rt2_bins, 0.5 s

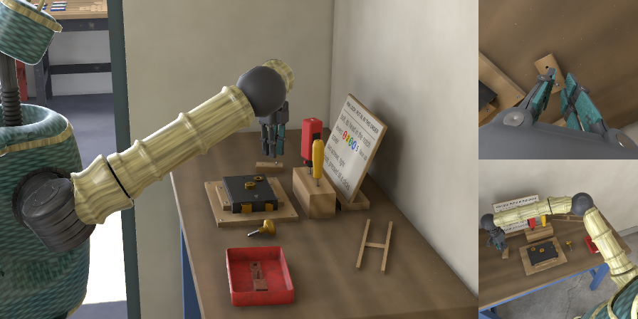R 823 66 66, 0 0 -100, 98 22 0, 20. Base. Camera -382 -1690 852, 49 79 -36, 85 -53 0

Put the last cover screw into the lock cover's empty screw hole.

0 129 128 124 128 128 140 215 128 128 128
